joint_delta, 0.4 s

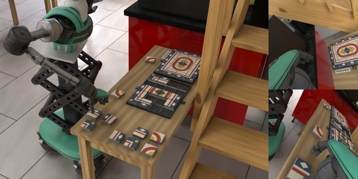R joints 64 118 -89 120 137 -48 -95, 266 -410 48, 1 0 -100, 40 92 0, 63, tips 15 8 125, 24 85 126, 7 86 126, -10 40 66, -21 39 60. L joints 85 61 -33 114 72 -107 39, 478 275 383, 0 0 -100, -100 0 0, 96, tips 15 12 123, 21 -106 124, 4 -106 125, -13 -107 122, -28 -104 102. Torso joints 209. Camera 624 -1619 1081, -12 79 -60, 99 15 1

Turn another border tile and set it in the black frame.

R505514471485513491457501t500500500i500500500m500500500r500500500l500500500 L500500500500500500500500
